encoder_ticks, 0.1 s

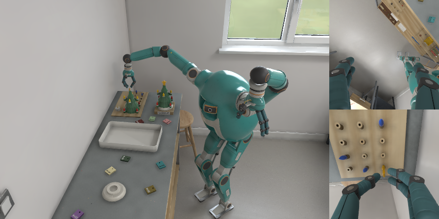R joints 67 112 -72 65 118 -75 10, 355 -719 82, 3 -2 -100, 77 -64 4, 15, tips 0 -17 146, 12 16 147, -12 16 147. L joints 18 143 4 57 -43 115 -103, 358 513 434, 0 0 -100, 0 -100 0, 126, tips 0 75 145, 12 -74 147, -12 -74 147. Torso joints 429. Base. Camera 1214 1164 1180, -45 -71 -55, -84 55 -3
2807,3320,1233,2792,3395,1197,2162,15,0,-17,146,12,16,147,-12,16,147,2254,3678,2095,2696,1562,3358,876,126,0,75,145,12,-74,147,-12,-74,147,429,0,0,2048

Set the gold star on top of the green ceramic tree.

2798,3312,1227,2792,3400,1213,2162,16,0,-17,146,12,16,147,-12,16,147,2254,3678,2095,2696,1562,3358,876,126,0,75,145,12,-74,147,-12,-74,147,428,0,0,2048
